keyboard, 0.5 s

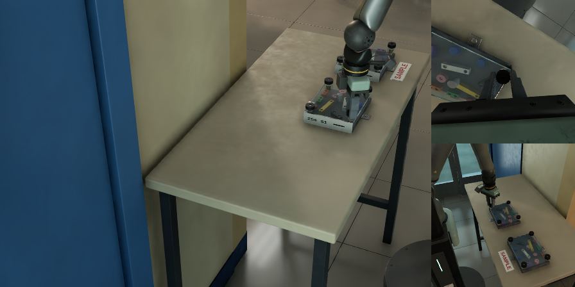R 339 989 1579, 0 100 0, 10 0 -100, 24. Camera 1849, -1 57 82, 100 3 0

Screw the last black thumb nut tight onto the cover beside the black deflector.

> f7 e37 x24
